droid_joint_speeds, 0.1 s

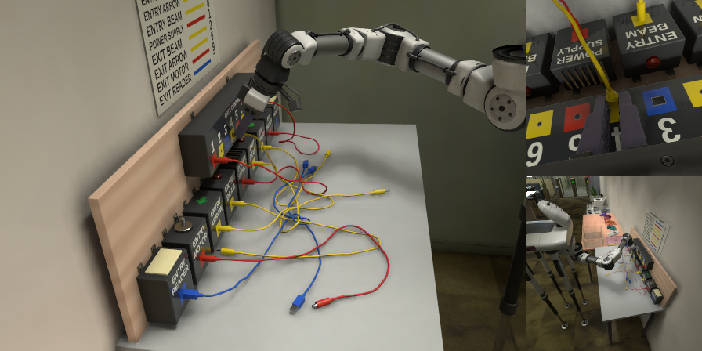R joints 47 100 -79 102 76 -82 57, 840 43 210, 52 0 -86, 0 100 0, 11. Torso joints 638. Base. Camera 516 1052 643, 24 -85 -47, -97 -23 -8

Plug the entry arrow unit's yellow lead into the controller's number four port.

[0.07, 0.10, 0.10, 0.16, 0.27, -0.19, 0.05, 1.00, -0.002, 0.004, 0.000, 0.00]
